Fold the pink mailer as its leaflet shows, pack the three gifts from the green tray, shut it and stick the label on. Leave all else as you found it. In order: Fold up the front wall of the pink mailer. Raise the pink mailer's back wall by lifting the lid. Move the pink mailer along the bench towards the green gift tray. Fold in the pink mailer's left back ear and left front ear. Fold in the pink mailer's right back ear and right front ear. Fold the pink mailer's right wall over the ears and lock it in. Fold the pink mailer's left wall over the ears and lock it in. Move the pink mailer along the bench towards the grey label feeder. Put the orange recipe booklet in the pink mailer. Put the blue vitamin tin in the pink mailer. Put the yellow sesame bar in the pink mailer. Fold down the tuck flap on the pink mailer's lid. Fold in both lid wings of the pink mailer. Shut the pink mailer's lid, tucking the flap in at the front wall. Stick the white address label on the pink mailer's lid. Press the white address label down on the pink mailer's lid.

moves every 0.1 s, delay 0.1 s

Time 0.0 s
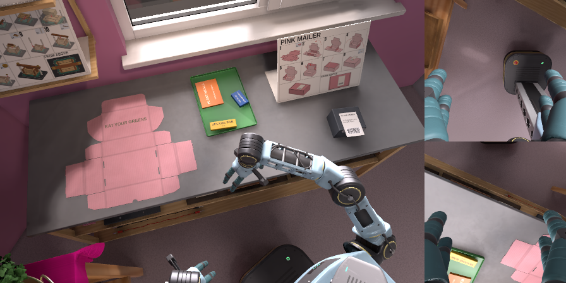C565 R523740328500600500421500439112t519434631i519566631m481566631r481434631e593707307 L481740243500600499579500561112t519566631i519434631m481434631r481566631e482721176

R502500500 L501499500
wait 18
R501498499 L502498500
R501495499e499497500 L502495500e500496500
R502490499e499491500 L502490500e500491500
R502485500e500485500 L502485499e500485500
R502479500e499480500 L502479499e500480500
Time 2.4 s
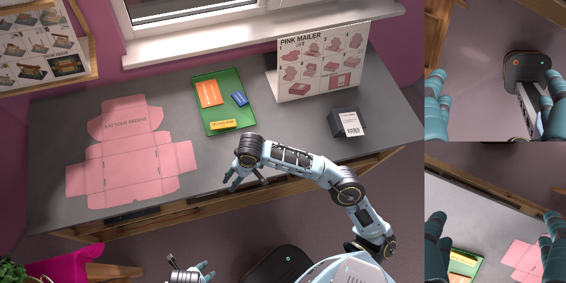C565 R523738328500600500421500439112t519434631i519566631m481566631r481434631e593706307 L481739243500600499579500561112t519566631i519434631m481434631r481566631e482720176

R502474500e498477500 L501474499e500475501
R501469500e496475499 L501469500e500471502
R502466500e496474498 L501466500e501469502
R502467500e496474498 L502466500e501469502
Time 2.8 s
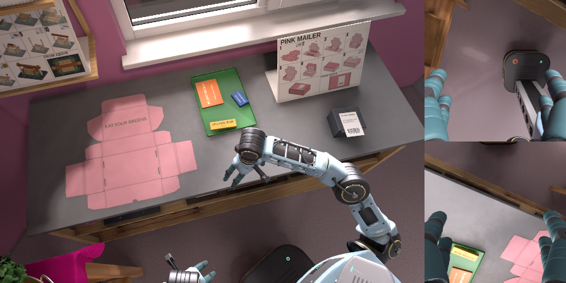C565 R523730328500600500421500439112t519434631i519566631m481566631r481434631e593699307 L481731243500600499579500561112t519566631i519434631m481434631r481566631e482712176

R502471500e498474499 L502470500e500471501
R502473499e499474500 L502472500e500473501
R501473499e498474500 L501473500e500473501
R501471499e498474500 L501471500e500472501
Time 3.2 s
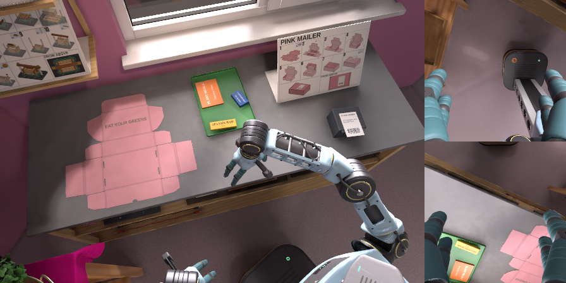C565 R523720328500600500421500439112t519434631i519566631m481566631r481434631e592690306 L481721243500600499579500561112t519566631i519434631m481434631r481566631e482703176

R501470500e498473500 L502470500e500471501
R502470500e498472500 L502470500e500471501
R502472500e499472500 L502471500e500471500
R502471500e499472500 L502471499e500471500
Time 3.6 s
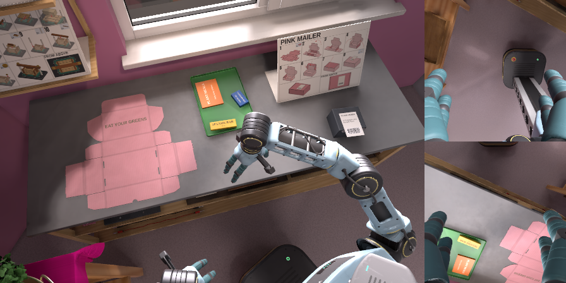C565 R523711328500600500421500439112t519434631i519566631m481566631r481434631e592681306 L481712243500600499579500561112t519566631i519434631m481434631r481566631e482693176

R502471500e499472500 L502470499e500471500
R502471499e499472500 L502471499e500471500
R502471499e499473500 L501471500e500471501
R502471499e498473500 L501471500e500471501
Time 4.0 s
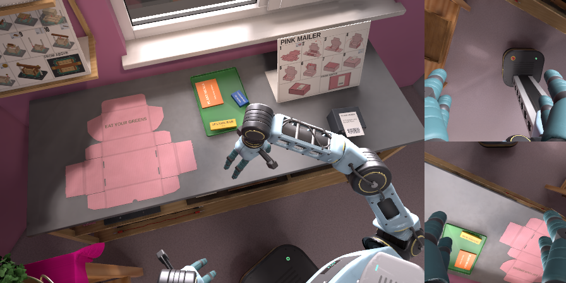C565 R523702328500600500421500439112t519434631i519566631m481566631r481434631e592671306 L481702243500600499579500561112t519566631i519434631m481434631r481566631e482684176

R502472500e499473500 L501472500e499472501
R502473500e499473500 L502472500e499472501
R502473500e499473500 L502472500e499473501
R502471500e498473500 L502471500e500472501
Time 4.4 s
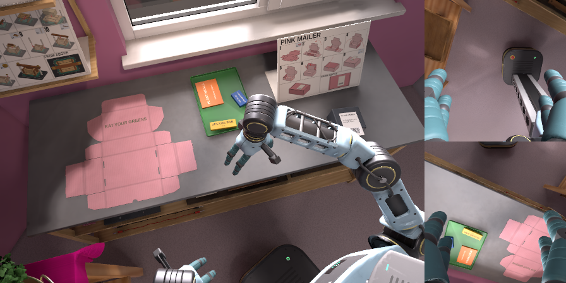C565 R523692328500600500421500439112t519434631i519566631m481566631r481434631e592662306 L481693243500600499579500561112t519566631i519434631m481434631r481566631e482675176

R502470500e498473500 L502470500e500471501
R502471499e499473500 L502471499e500471500
R502472499e499473500 L502471499e500471500
R502472499e499473500 L502471500e500472500
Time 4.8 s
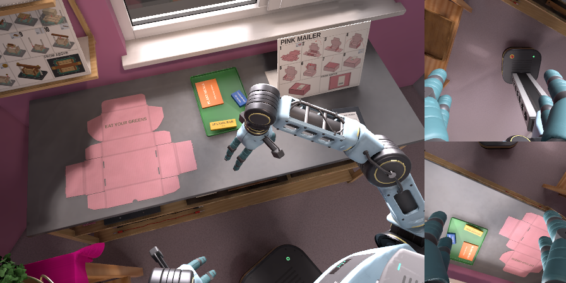C565 R523683328500600500421500439112t519434631i519566631m481566631r481434631e592653306 L481684243500600499579500561112t519566631i519434631m481434631r481566631e482666176

R502472500e499473500 L502472500e500472501
R502474500e500473501 L502474500e499473500
R502478500e502472502 L502478500e499475499
R502483500e502479502 L501483500e499481499
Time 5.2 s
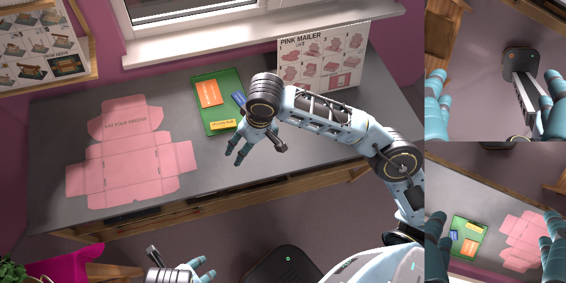C565 R523673328500600500421500439112t519434631i519566631m481566631r481434631e593641307 L481674243500600499579500561112t519566631i519434631m481434631r481566631e482654176

R502489500e500487501 L501489500
hold
hold
hold
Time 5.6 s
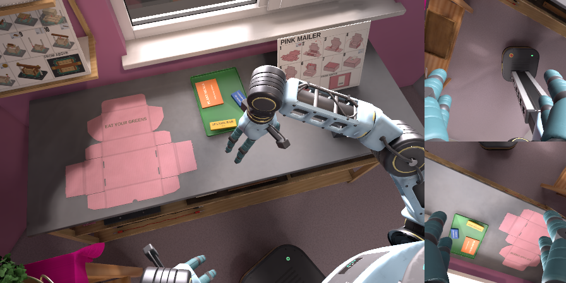C565 R523670328500600500421500439112t519434631i519566631m481566631r481434631e593638307 L480671243500600499579500561112t519566631i519434631m481434631r481566631e482652176

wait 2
R503499499 L502499501500500501500
L499502505501500502500
L494507513503501504500
L489513521504503507500
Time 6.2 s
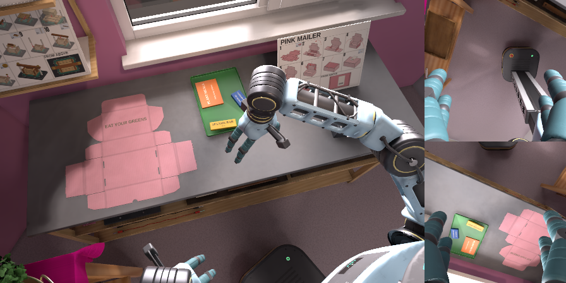C565 R523670328500600500421500439112t519434631i519566631m481566631r481434631e593638307 L480671244500600500579501561112t519566631i519434631m481434631r481566631e482651176

L483519530506504511500
L478525539508507515500
L474529547510510519500
L471533555511515522500
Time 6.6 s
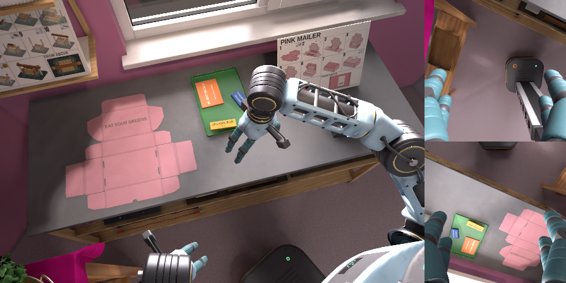C565 R523670328500600500421500439112t519434631i519566631m481566631r481434631e593638307 L475677252490599505581505558112t519566631i519434631m481434631r481566631e481651179

L470535562512520525500
L473538569513527528500
L479539576514534531500
L491540580515542533500e487517524
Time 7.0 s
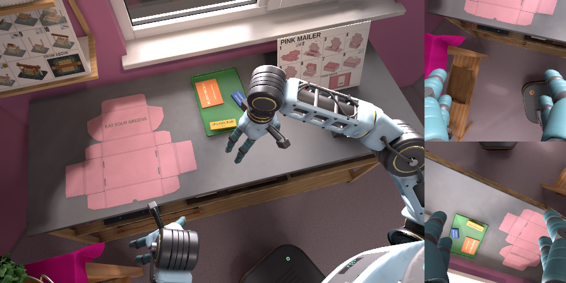C565 R523670328500600500421500439112t519434631i519566631m481566631r481434631e593638307 L464688272468593520588521543112t519566631i519434631m481434631r481566631e478652186

L506540582516550534500e485525523
L523541580516557534500e484533521
L537540572516561535500e484540517
L544538558516561535500e485547509
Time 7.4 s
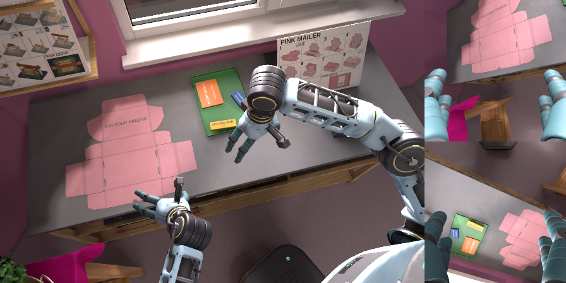C565 R523670328500600500421500439112t519434631i519566631m481566631r481434631e593638307 L463701299457573553587550502112t519566631i519434631m481434631r481566631e474658194

L543534540515557537500e487553499
L538532522515553539500e490558487
L535532506515549542500e494558480
Re498502501 L534534492515546546500e500553474
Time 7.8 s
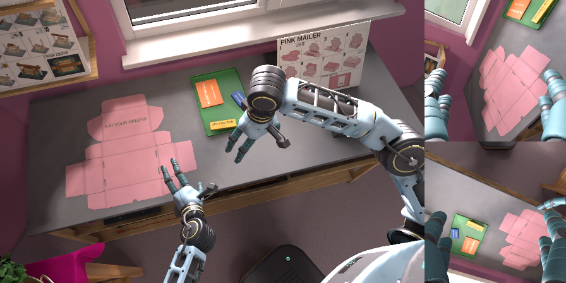C565 R523670328500600500421500439112t519434631i519566631m481566631r481434631e593638307 L476713317478548585549581466112t519566631i519434631m481434631r481566631e470673196

L538539481514546551500e504546470
L546543474514550558500
L555544473515554563500
L563545476516559567500
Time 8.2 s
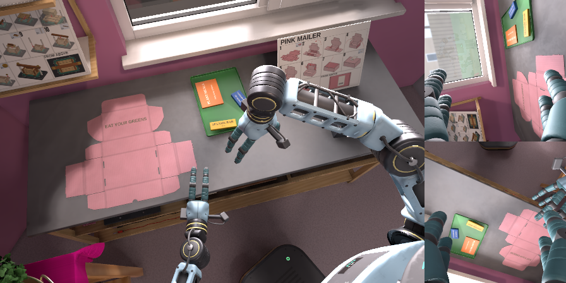C565 R523670328500600500421500439112t519434631i519566631m481566631r481434631e593638307 L488724313506529596482594473112t519566631i519434631m481434631r481566631e470689188

L564548480515563568500e502525511
L558553483513564568500e500522525
L545562484509564567500e500522533
L527569483505561565500e501521538
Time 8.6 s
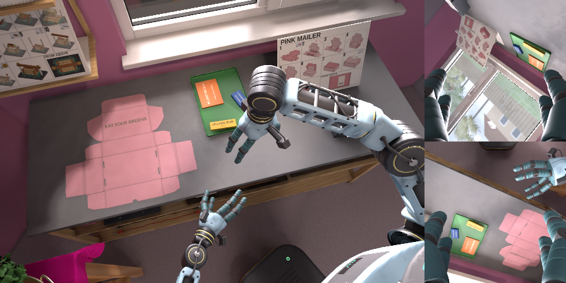C565 R523670328500600500421500439112t519434631i519566631m481566631r481434631e593638307 L509738306547532583419554525112t519566631i519434631m481434631r481566631e471698189

L507572482500557563500e502518540
L489570482494551560500e504517539
L473562483489543558500e506517537
L461552485485534554500e507516533
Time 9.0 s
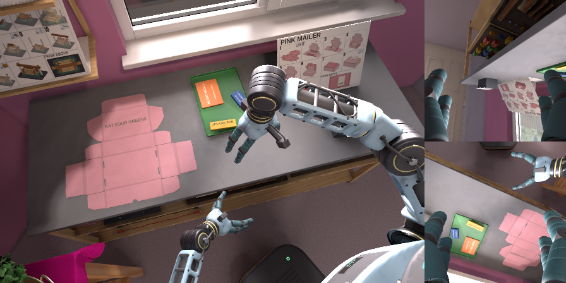C565 R523670328500600500421500439112t519434631i519566631m481566631r481434631e593638307 L515762300556568548437496578112t519566631i519434631m481434631r481566631e472704200

L453539487483524551500e509517530
L449525489482515548500e510517526
L448512491483507545500e510516523
L450501493486500542500e510515520
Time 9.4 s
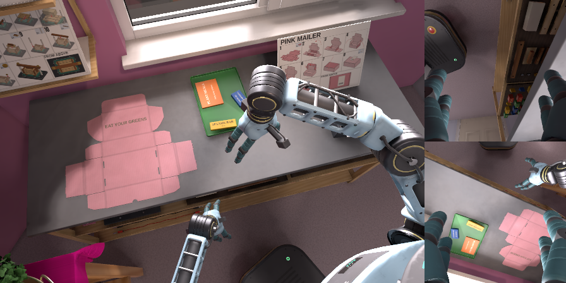C565 R523670328500600500421500439112t519434631i519566631m481566631r481434631e593638307 L500778294519596521474485595112t519566631i519434631m481434631r481566631e474710209

L454491494489495539500e510514518
L460485495491492535500e510513515
L465481495494490531500e510513513
L472480495496489527500e509511511
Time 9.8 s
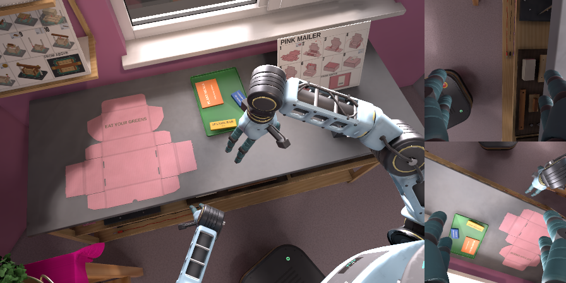C565 R523670328500600500421500439112t519434631i519566631m481566631r481434631e593638307 L481777292472596505478488597112t519566631i519434631m481434631r481566631e478715215

L478481495497490523500e508510509
L484483495498491518500e507508508
L489486496499493514500e505506506
L493490497500495509500e504504504
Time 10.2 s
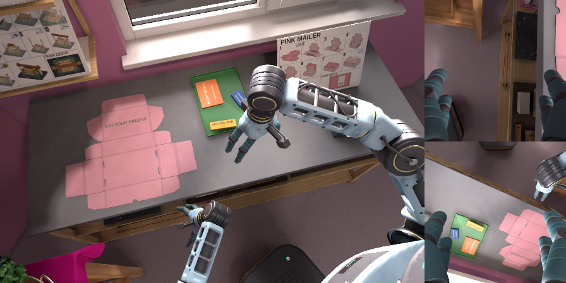C565 R523670328500600500421500439112t519434631i519566631m481566631r481434631e593638307 L474772290451587499472485595112t519566631i519434631m481434631r481566631e480718217

L497494498500497505500
hold
hold
hold
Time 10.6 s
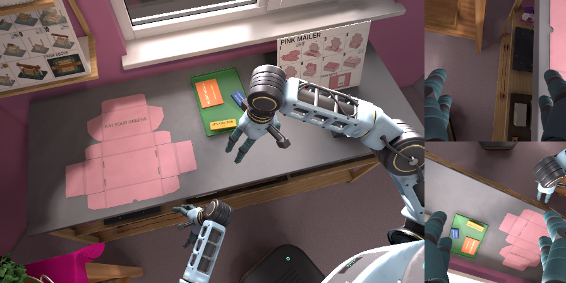C565 R523670328500600500421500439112t519434631i519566631m481566631r481434631e593638307 L471769290444583496469483593112t519566631i519434631m481434631r481566631e481719218

hold
hold
hold
L502499499
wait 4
R502504501
R502512505501502498500
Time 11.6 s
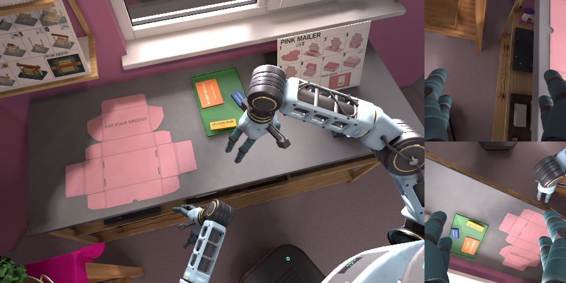C565 R523670328500600500421500439112t519434631i519566631m481566631r481434631e593638307 L471769289444583496468483593112t519566631i519434631m481434631r481566631e481719218

R502525510503504496500
R503539516505506493500e493510505
R506555521506507491500e493512506 L501499500
R511570526508508488500e492515509
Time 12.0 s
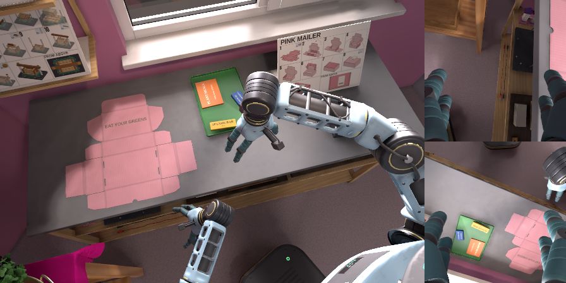C565 R523679332506600503418506443112t519434631i519566631m481566631r481434631e593639309 L472769289444583496468483593112t519566631i519434631m481434631r481566631e481719218

R517589532510508487500e492520514
R518605538512503488500e491529521
R512610539513495493500e492537525
R498603535512485500500e493544527
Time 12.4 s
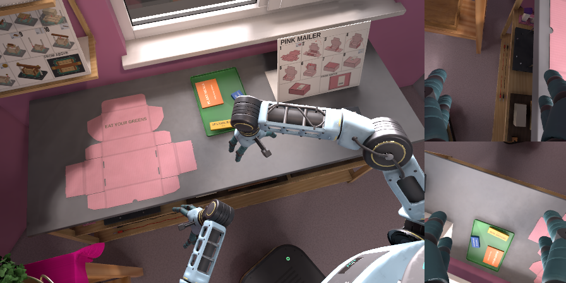C565 R528708343520597513417524450112t519434631i519566631m481566631r481434631e591645313 L472769289444583496468483593112t519566631i519434631m481434631r481566631e481719218

R482590528511477507500e496547527
R469579521509471513500e499551527
R460573514509467518500e503553526
R455570509509465522500e507558525
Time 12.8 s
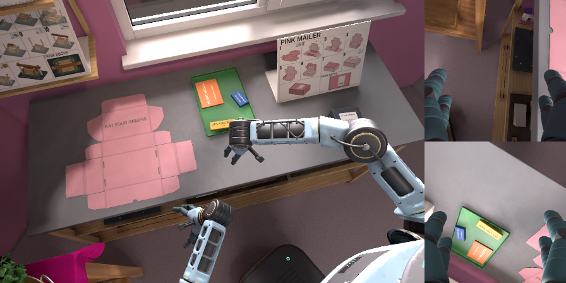C565 R522738353510596527430526434112t519434631i519566631m481566631r481434631e589660321 L472769290444583496469483593112t519566631i519434631m481434631r481566631e481719218

R452567502509463524500e510563522
R452563496510461527500e515567519 Le500499502
R454557489511460529500e521570516
R459551482513460531500e525572511
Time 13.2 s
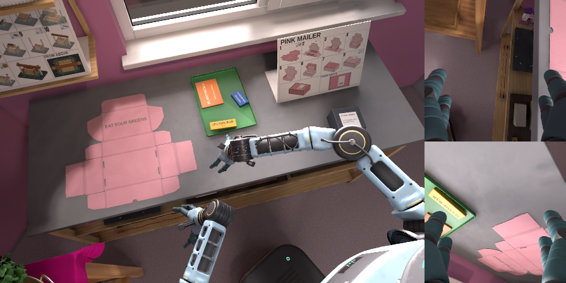C565 R503762354468589532461519410112t519434631i519566631m481566631r481434631e592685330 L471769290444583496468483593112t519566631i519434631m481434631r481566631e481718218

R464539476513462535500e530573506
R464513471507468543500e532559504
R462471468490478551500e528537505
R461426466471484555500e520510508
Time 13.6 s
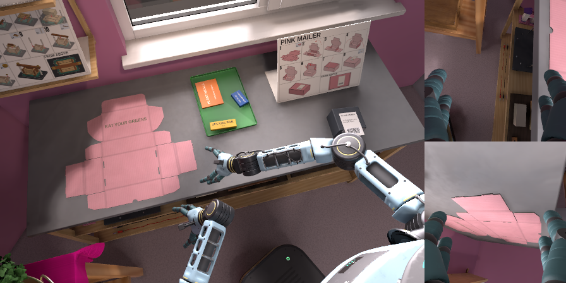C565 R491771346430568522486518403112t519434631i519566631m481566631r481434631e599701331 L472769290444583496468483593112t519566631i519434631m481434631r481566631e481718218

R466389462460479552500e513490509
R480375458468467543500e508483508
R498385456487458532500e505483507
R515412458505456519500e504487505
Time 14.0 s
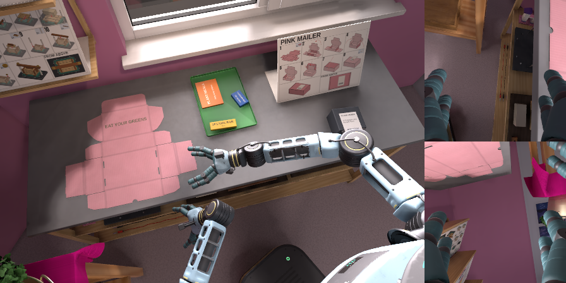C565 R479736333404522484512481403112t519434631i519566631m481566631r481434631e604701334 L472769290444583496468483593112t519566631i519434631m481434631r481566631e481718218

R527441468517458509500e503491503
R534467480525463499500e502490503
R538494493530469490500e500493502
R537521503536475484500e499497500
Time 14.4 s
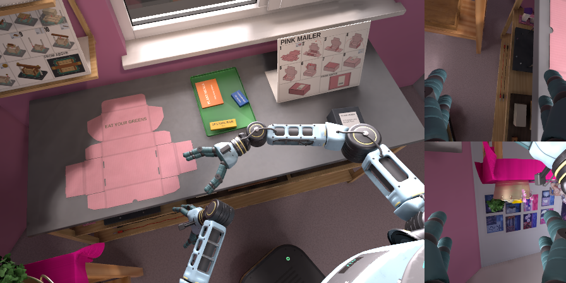C565 R489718321421523444559503419112t519434631i519566631m481566631r481434631e607696336 L472769290444583496468483593112t519566631i519434631m481434631r481566631e481718218

R531549509543480482500e494503497
R524571511550481484500e489510493
R518583511554480488500e486513491
R514584511555477492500e485515490
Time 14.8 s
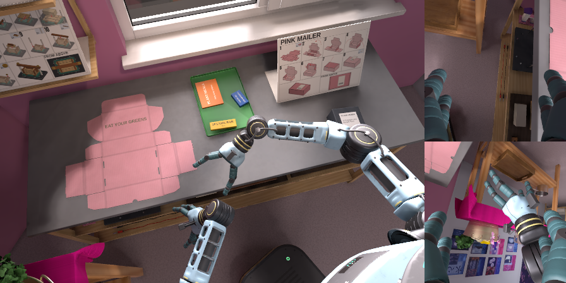C565 R497735323439559447575523438112t519434631i519566631m481566631r481434631e606697335 L472769290444583496468483593112t519566631i519434631m481434631r481566631e481718218

R511577512554475494500e485518488
R509567514552474495500e486518488
R506555515549474496500e487516488
R503544515545474497500e488515488
